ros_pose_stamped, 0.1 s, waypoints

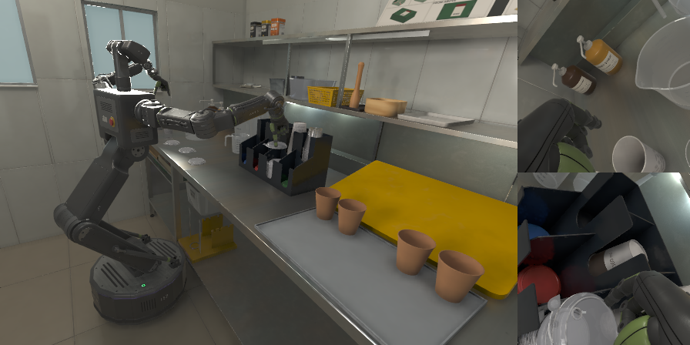R 412 -625 199, 8 -15 -99, 87 50 -1, 51, tips 16 2 124, 15 91 125, 6 44 66, -10 42 59, -21 41 53. L 487 450 298, 3 17 -99, -100 9 -1, 69, tips 15 12 123, 15 -101 125, 6 -43 74, -9 -41 66, -21 -39 59. Base. Camera -588 -1341 512, 72 59 -36, 65 -76 6
right_pose: {position: {x: 0.4124, y: -0.6251, z: 0.1987}, orientation: {x: 0.500, y: 0.862, z: -0.044, w: 0.071}}
right_gripper: {position: 0.0507}
right_thumb: {thumb_x: 0.0165, thumb_y: 0.0018, thumb_z: 0.1241}
right_index: {index_x: 0.0150, index_y: 0.0913, index_z: 0.1252}
right_middle: {middle_x: 0.0062, middle_y: 0.0438, middle_z: 0.0660}
right_ring: {ring_x: -0.0098, ring_y: 0.0417, ring_z: 0.0592}
right_little: {little_x: -0.0215, little_y: 0.0407, little_z: 0.0534}
left_pose: {position: {x: 0.4867, y: 0.4497, z: 0.2975}, orientation: {x: -0.672, y: 0.736, z: 0.054, w: 0.067}}
left_gripper: {position: 0.0689}
left_thumb: {thumb_x: 0.0152, thumb_y: 0.0118, thumb_z: 0.1231}
left_index: {index_x: 0.0151, index_y: -0.1008, index_z: 0.1252}
left_middle: {middle_x: 0.0060, middle_y: -0.0434, middle_z: 0.0739}
left_ring: {ring_x: -0.0094, ring_y: -0.0406, ring_z: 0.0657}
left_little: {little_x: -0.0213, little_y: -0.0389, little_z: 0.0592}
base: {forward: 0.0000, left: 0.0000, turn_left: 0.000}

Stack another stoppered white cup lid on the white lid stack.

right_pose: {position: {x: 0.4236, y: -0.6318, z: 0.1903}, orientation: {x: 0.500, y: 0.862, z: -0.044, w: 0.071}}
right_gripper: {position: 0.0363}
right_thumb: {thumb_x: 0.0155, thumb_y: 0.0088, thumb_z: 0.1251}
right_index: {index_x: 0.0147, index_y: 0.0839, index_z: 0.1259}
right_middle: {middle_x: 0.0062, middle_y: 0.0439, middle_z: 0.0659}
right_ring: {ring_x: -0.0099, ring_y: 0.0418, ring_z: 0.0592}
right_little: {little_x: -0.0212, little_y: 0.0407, little_z: 0.0533}
left_pose: {position: {x: 0.4871, y: 0.4495, z: 0.2974}, orientation: {x: -0.672, y: 0.736, z: 0.052, w: 0.065}}
left_gripper: {position: 0.0698}
left_thumb: {thumb_x: 0.0151, thumb_y: 0.0120, thumb_z: 0.1235}
left_index: {index_x: 0.0150, index_y: -0.1050, index_z: 0.1235}
left_middle: {middle_x: 0.0060, middle_y: -0.0437, middle_z: 0.0737}
left_ring: {ring_x: -0.0095, ring_y: -0.0398, ring_z: 0.0652}
left_little: {little_x: -0.0207, little_y: -0.0391, little_z: 0.0587}
base: {forward: -0.0002, left: -0.0009, turn_left: 0.000}
